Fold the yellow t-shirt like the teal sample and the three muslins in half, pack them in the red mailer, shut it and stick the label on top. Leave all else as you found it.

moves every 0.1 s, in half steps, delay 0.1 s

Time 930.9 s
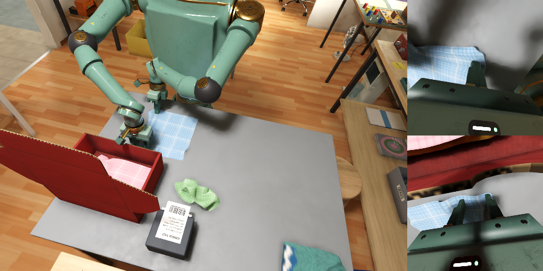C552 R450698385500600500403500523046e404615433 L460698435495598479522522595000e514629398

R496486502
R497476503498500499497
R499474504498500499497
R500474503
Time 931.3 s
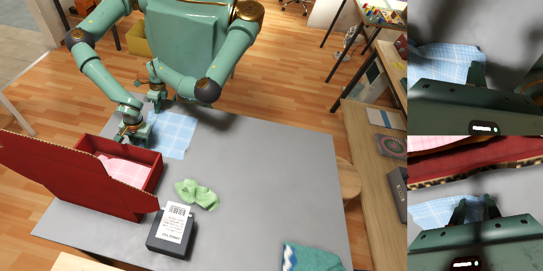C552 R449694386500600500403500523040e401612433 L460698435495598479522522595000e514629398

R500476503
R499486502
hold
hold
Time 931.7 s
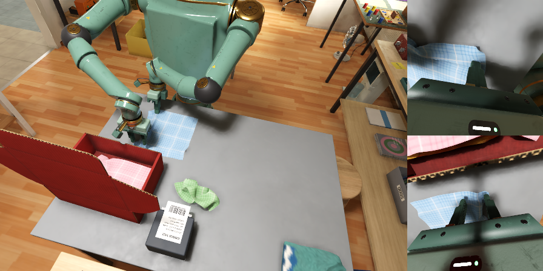C552 R449690386500600500403500523040e400609433 L460698435495598479522522595000e514629398

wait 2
R495498503500500500497 L504496501503500500500
R491492505500500500496 L507482498504500498500
R488490505 L507472495504500498500
R489490507500498500500 L511472493504500498510e511480480
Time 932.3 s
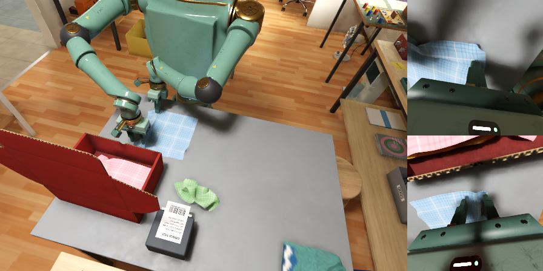C552 R447689386500600500403500523036e398608434 L461695434496598481522520595000e515626396

R491492508500486500500 L525480479506500499508
R492496509500474500500 L540490463507500498500
R494498511500468500500 L548494454507500498507
R494500513502468501500 L550496455506500499513
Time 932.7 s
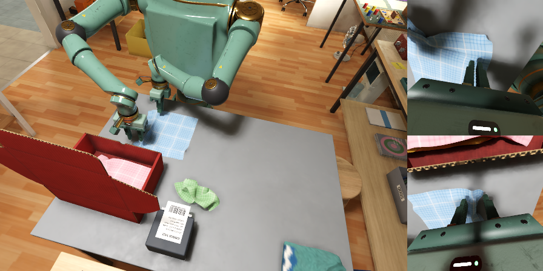C552 R445687388501600500400501510036e395608435 L467691429497599485522515596007e525624390

R494498513502468501500 L550496455504500498500
R493498512500468500500 L551496454505500497507
R493498512500468500500 L551494454507500498500
R493498512500468500500 L550494455507500498506
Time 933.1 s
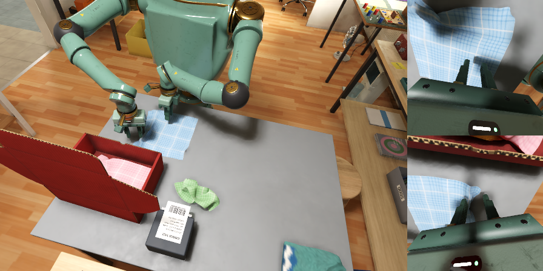C552 R444686391501600500401501485036e392608437 L478689419498599490523510597026e541622385

R494498511500468500500 L550496455507500498500
R494498511500468500497 L546496457
R496500515500466500500 L530502470504500498500
R499500517499466502500 L514508483
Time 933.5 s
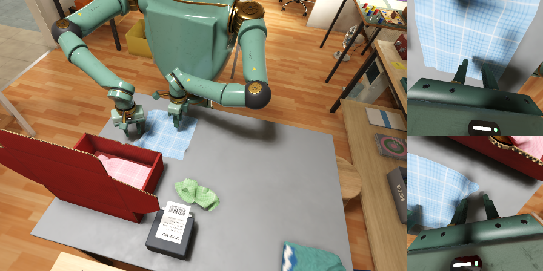C552 R443685393501600500408501461033e390608439 L488688409498600494523506597032e554619385

R500502518500464500500 L506512489
R502502520502464501500 L505512491501500498500
R502502520502464501500 L503512490
R500502518500464500500 L505510488503500500500
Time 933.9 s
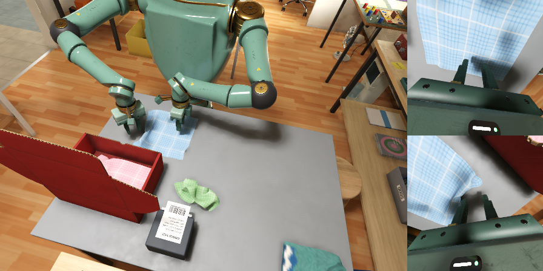C552 R443685397500600500421500438033e388609440 L490690407499600496523504597032e556620385

R500502518500464500500 L505510491
R502500520500464500500 L505512491
R502500520500464500500 L503512490
R502502520500466500500 L503512490503500500500
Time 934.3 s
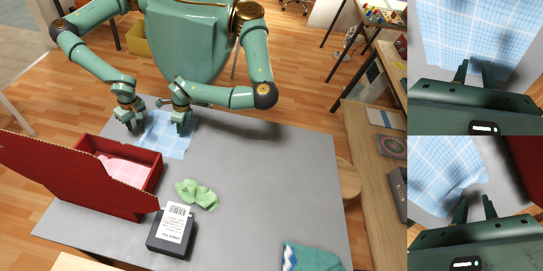C552 R443685401501600500441500419033e386610442 L491692405500600497523503597032e558621385

R500502518500466500500 L505510491
R500500518502464501500 L506510489
R502500520502464501500 L505510488501500498500
R502502517500466500500 L503510490503500500500
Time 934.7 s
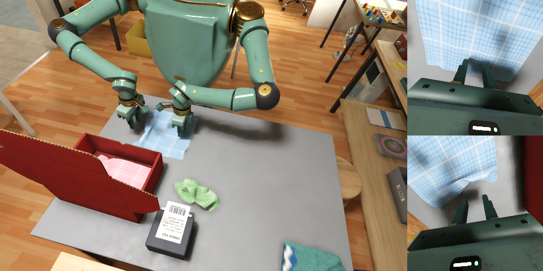C552 R443684405500600500465500406033e384611444 L492693402500600499523501597032e559622386

R501502511500480500500 L501508496
R501502506500494500500
hold
hold
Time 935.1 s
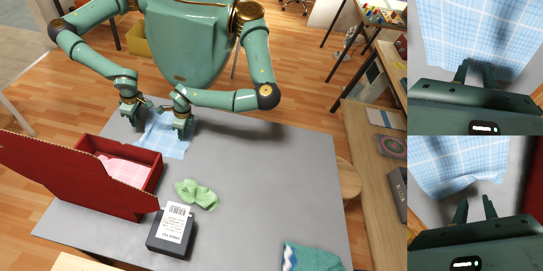C552 R443684407500600500477500403033e384611444 L492694401500600500523500597032e560622386

hold
R508514509e504494495 L500508500
R517526517 L500514500
R521530522 L502516501
R522528523 L502516501
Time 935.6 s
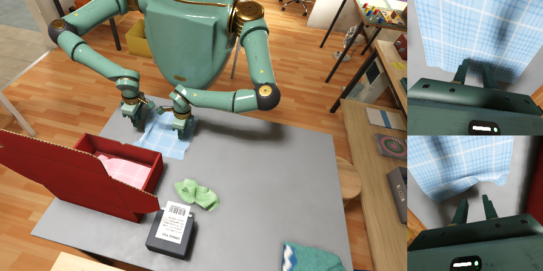C552 R446688410500600500477500403033e385613443 L492696401500600500523500597032e560623387

R522528523 L500516500
R519528521 L500516500
R513526513
R506522505
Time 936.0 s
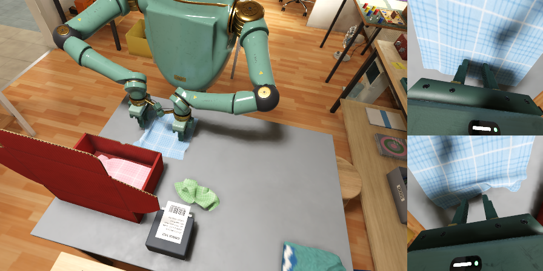C552 R450693414500600500477500403033e387617443 L492698401500600500523500597032e560624387

R502520501
R503518500
R503518500
R502518501
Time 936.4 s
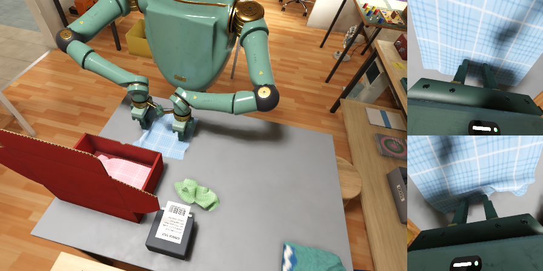C552 R451697414500600500477500403033e389619443 L492698401500600500523500597032e560624387

R502512501
R499508502500500500497
R494508501500500500496
R489508501
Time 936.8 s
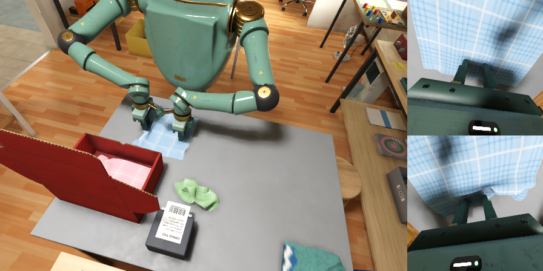C552 R451698415501600500477501403029e388620443 L492698401500600500523500597032e560625387

R485508503499500502503
R485508503
R486508504
R483508504
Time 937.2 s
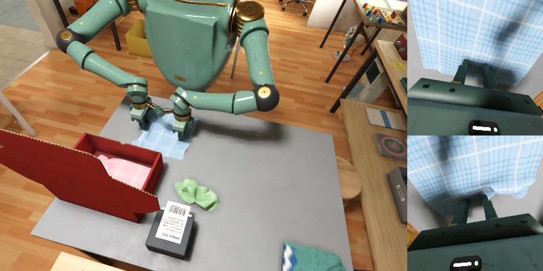C552 R449698415500600500477500403032e387619445 L492698401500600500523500597032e560625387

R483508504
R485508503
R485508503
R485508503
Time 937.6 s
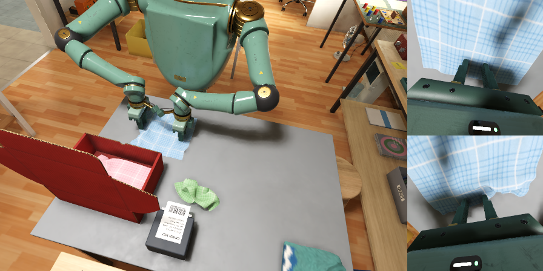C552 R446698416500600500477500403032e385619446 L492698401500600500523500597032e560625387

hold
hold
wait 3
R498500499
R501490498500500500503
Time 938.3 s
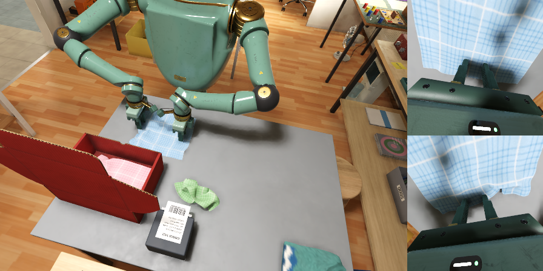C552 R445698416500600500477500403032e384619447 L492698401500600500523500597032e560625387

R505484497
R508482496
R513486490
R520492485
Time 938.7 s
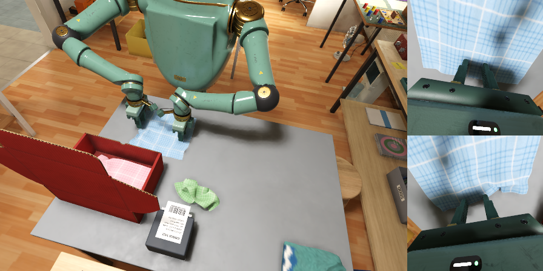C552 R446695415501600500477500403035e385617445 L492698401500600500523500597032e560625387

R521496484
R521498484
R513506490
R505516497
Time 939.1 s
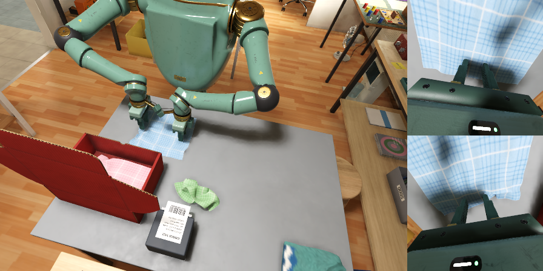C552 R450693412500600500477500403035e389617442 L492698401500600500523500597032e560624387

R500520500
R499520502
R500520500
R500520500
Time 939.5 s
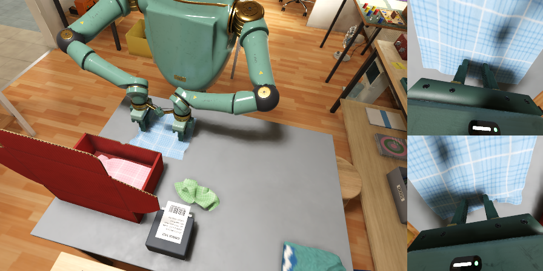C552 R450697412500600500477500403035e389619442 L492698401500600500523500597032e560625387

hold
R499508502500498500497
R500508500500498500496
hold
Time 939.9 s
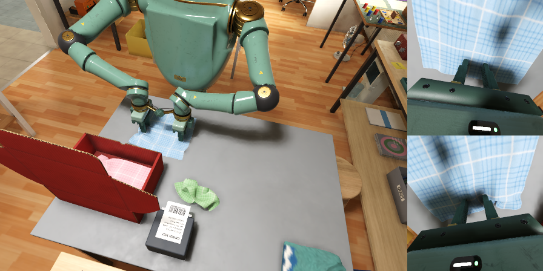C552 R450698411501600500478500403032e389620442 L492698401500600500523500597032e560625387

R500508500500500500503
hold
hold
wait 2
R499508502500500500496 L500508500500500500497
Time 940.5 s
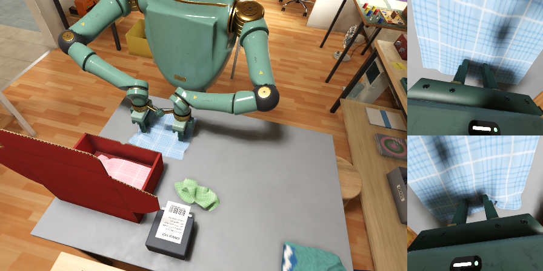C552 R450698411501600500478500403034e389620442 L492698401500600500523500597032e560625387

hold
L500508500498500499497
L500508500497500500490
R500508500500500500496
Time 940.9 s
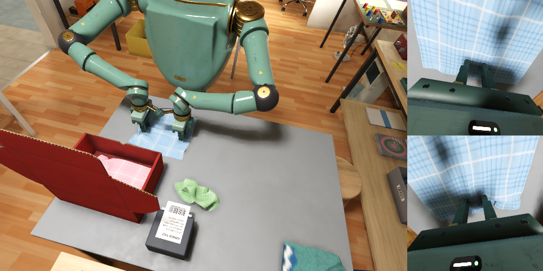C552 R450698411501600500478500403031e389620442 L492698402500600500523500597019e559625387

L501508498500500500506
hold
hold
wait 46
R500508500500500500496 L500508500500498500496
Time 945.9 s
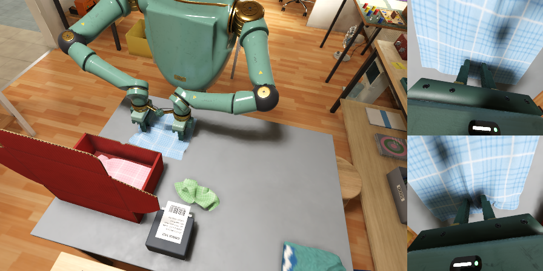C552 R450698411500600500478500403027e389620442 L492698401500600500523500597025e559625387

hold
hold
hold
R499508502500500500495 L501508498499500502496
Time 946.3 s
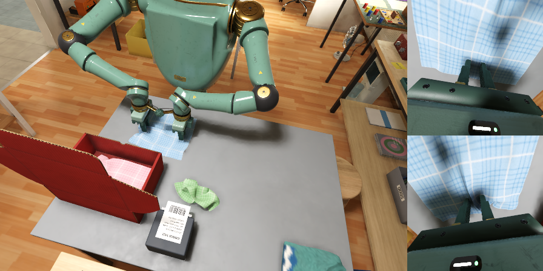C552 R450698411500600500477500403023e390620442 L492698401500600500523500597021e559625387

hold
hold
R500508500500500500497 L501508498498500499496
hold
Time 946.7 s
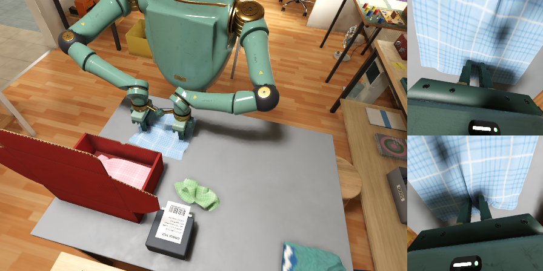C552 R450698411500600500477500403016e389620442 L492698402500600500523500597014e559625387

hold
R500508500500500500495 L501508498500500500497
L501508498500500500496
hold
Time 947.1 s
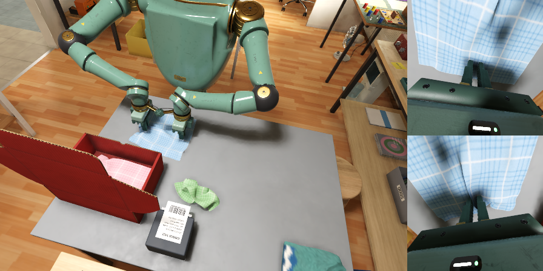C552 R450698411500600500477500403011e389620442 L492698402500600500523500597011e559625387

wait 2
R499508502500500500497 L501506498499500502497
R499508502500500500506
L501508498500500500503
hold
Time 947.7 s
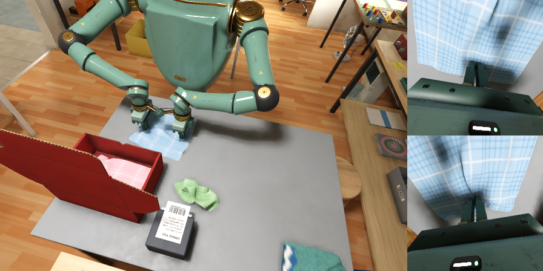C552 R450698412500600500477500403007e389620442 L492698401500600500523500597006e560625387

R500508500502500501497 L500508500500500500497
hold
L501506498498500499507
R499508502500500500505
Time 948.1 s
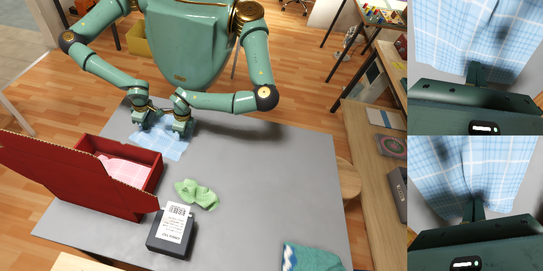C552 R450698411500600500477500403002e390620442 L492698401500600500523500597000e559625387

L500508500500500500500
L502508501500500500497
hold
R500508500500500500495
